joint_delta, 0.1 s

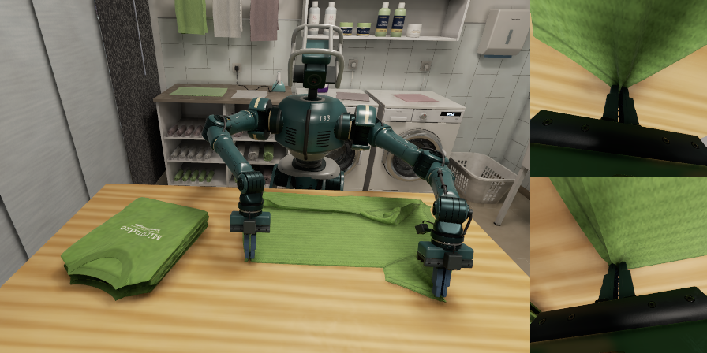R joints 100 14 -113 61 -81 64 -146, 637 -89 19, 28 6 -96, -21 98 0, 4. L joints 82 41 -74 51 73 -78 21, 655 405 25, 30 6 -95, -20 98 0, 4. Torso joints 258. Base. Camera 1283 101 621, -86 -20 -46, -23 97 2

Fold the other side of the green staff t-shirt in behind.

R506505500511496496507496 L510504504510499486504502 B500500500
